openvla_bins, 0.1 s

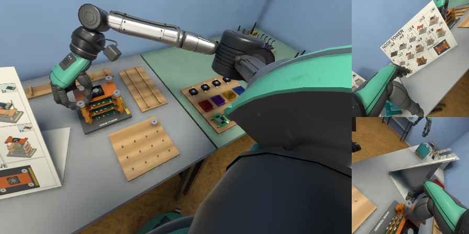R -268 -41 471, -11 63 77, -75 46 -48, 15, tips 15 33 124, 24 62 125, 7 62 124, -10 40 64, -21 39 57. L -518 230 102, -9 62 78, 29 76 -58, 96, tips 15 12 123, 21 -106 124, 4 -106 125, -13 -107 122, -28 -104 102. Base. Head -46 46. Camera 484, 9 -62 -78

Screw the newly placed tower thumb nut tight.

128 128 128 125 152 157 0 128 130 127 127 127 127 128 127 127 128 128 127 128 128 128 128 128 128 128 128 128 255 128 128 128 128 128 128 128 128 128 128 128 128 128 128 128 128 128 128 128 128
